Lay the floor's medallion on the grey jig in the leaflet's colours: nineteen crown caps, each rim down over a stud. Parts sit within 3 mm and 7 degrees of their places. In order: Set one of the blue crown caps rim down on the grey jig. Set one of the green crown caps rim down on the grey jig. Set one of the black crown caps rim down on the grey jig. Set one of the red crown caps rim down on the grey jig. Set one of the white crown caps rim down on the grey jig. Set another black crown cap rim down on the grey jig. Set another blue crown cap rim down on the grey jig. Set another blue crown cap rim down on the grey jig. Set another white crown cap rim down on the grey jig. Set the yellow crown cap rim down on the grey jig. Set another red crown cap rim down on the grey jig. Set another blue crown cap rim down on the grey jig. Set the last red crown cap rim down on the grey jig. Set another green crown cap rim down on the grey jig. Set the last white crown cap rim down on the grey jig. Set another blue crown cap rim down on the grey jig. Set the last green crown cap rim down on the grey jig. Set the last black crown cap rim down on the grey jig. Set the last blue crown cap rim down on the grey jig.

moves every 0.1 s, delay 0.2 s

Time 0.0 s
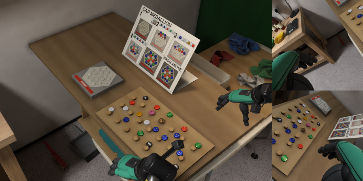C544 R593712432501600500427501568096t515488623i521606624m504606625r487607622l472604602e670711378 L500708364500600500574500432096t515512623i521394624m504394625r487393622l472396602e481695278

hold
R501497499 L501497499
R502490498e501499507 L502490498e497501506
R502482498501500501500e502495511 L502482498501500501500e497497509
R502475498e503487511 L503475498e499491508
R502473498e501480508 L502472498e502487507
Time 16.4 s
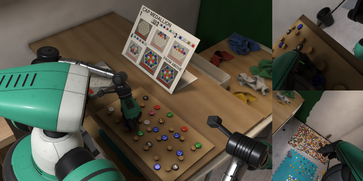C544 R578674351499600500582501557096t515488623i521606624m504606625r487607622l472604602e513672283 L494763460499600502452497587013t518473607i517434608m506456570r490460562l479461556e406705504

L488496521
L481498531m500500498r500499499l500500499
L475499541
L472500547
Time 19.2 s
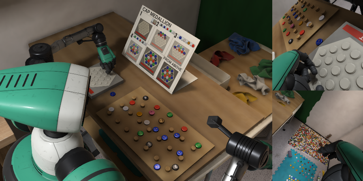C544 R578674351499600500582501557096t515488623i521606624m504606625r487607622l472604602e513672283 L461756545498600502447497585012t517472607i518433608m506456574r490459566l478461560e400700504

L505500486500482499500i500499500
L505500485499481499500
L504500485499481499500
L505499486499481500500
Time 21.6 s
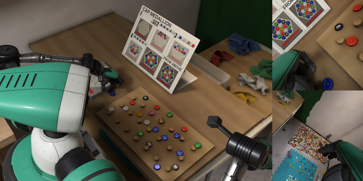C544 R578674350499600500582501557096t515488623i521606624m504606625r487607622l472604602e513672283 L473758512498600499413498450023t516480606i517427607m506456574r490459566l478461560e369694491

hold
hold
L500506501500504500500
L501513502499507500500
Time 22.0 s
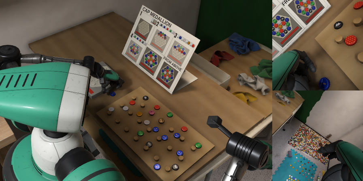C544 R578674351499600500582501557096t515488623i521606624m504606625r487607622l472604602e513672283 L473759511498600499414498449023t516480606i517427607m506456574r490459566l478461560e370694492

L501516501499506500500
L500515501
L499512500
L500508500
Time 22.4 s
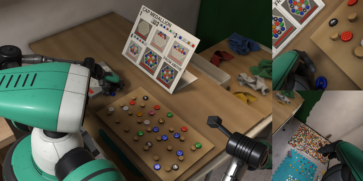C544 R578674351499600500582501557096t515488623i521606624m504606625r487607622l472604602e513672283 L473764512498600498411497455023t516480606i517427607m506456574r490459566l478461560e370695492

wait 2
Li500499501
hold
Li500499502
L499501499
L499501498
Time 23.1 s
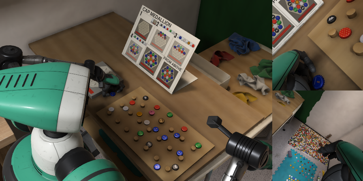C544 R578674350499600500582501557096t515488623i521606624m504606625r487607622l472604602e513672283 L473767512498600499411498455023t516480606i517427607m506456574r490459566l478461560e371695493

L499501498
Li499499501
L499501499
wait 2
Lt500497500i500502501
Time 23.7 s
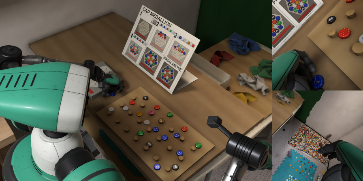C544 R578674350499600500582501557096t515488623i521606624m504606625r487607622l472604602e513672283 L473766511498600499411498455023t516480606i516426608m506456574r490459566l478461560e371695493

Lt501495500i501505500
hold
Li501505500
Lt500498500i500505500
Li500505500
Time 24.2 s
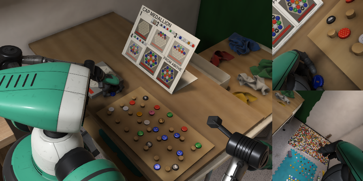C544 R578674350499600500582501557096t515488623i521606624m504606625r487607622l472604602e513672283 L473766511498600498411498455017t517475606i517431607m506456574r490459566l478461560e371695493

Lt500498500i500504501
Lt500499500i500500501
Lt500499499i500502499m500500499r500500499l501500499
Lt500498499m500500497r500500497l501500497
Lt500497499i500504499
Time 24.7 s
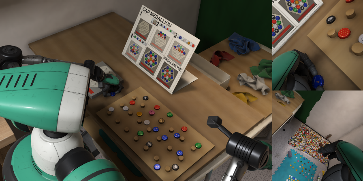C544 R578674350499600500582501557096t515488623i521606624m504606625r487607622l472604602e513672283 L473766511498600498411497455013t517474607i517435608m506456574r490459566l478461559e371695493

L500498500i501504499m500500497r500500497l500500497
L500495500m500500497r500500497
L500488500m500500497l500499498
L500482501m500500497r500499498
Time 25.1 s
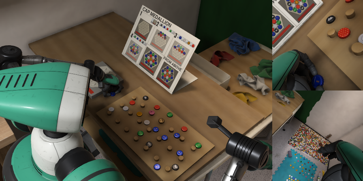C544 R578674350499600500582501557096t515488623i521606624m504606625r487607622l472604602e513672283 L473766511498600498411497455013t517473607i518435608m506456570r490459562l479461556e371695493

L498477506
L495476514
L492483525
L489493535e497501499
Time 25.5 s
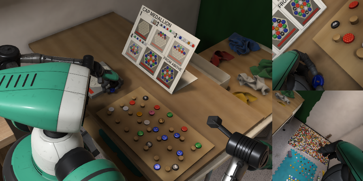C544 R578674350499600500582501557096t515488623i521606624m504606625r487607622l472604602e513672283 L472759513498600499411497455013t517473607i518435608m506456567r490459560l479460554e369694492

L486499542e498503500
L485500545
L484500546
L484500546
